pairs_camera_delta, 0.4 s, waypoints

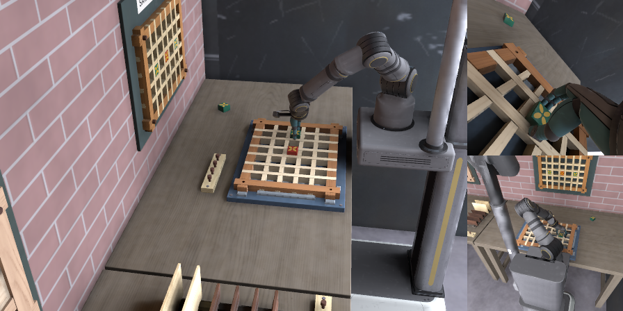R 227 -84 2041, 3 84 54, 17 -54 83, 43, tips 13 12 104, 18 67 105, 4 67 105. Base. Camera 1072, -2 -84 -54

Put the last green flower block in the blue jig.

position x=-3 y=-23 z=-12 rotation rx=+0.0 ry=-0.4 rz=-0.2 grip=-1 thumb thumb_x=+0 thumb_y=+0 thumb_z=+0 index index_x=+0 index_y=+0 index_z=+0 middle middle_x=+0 middle_y=+0 middle_z=+0
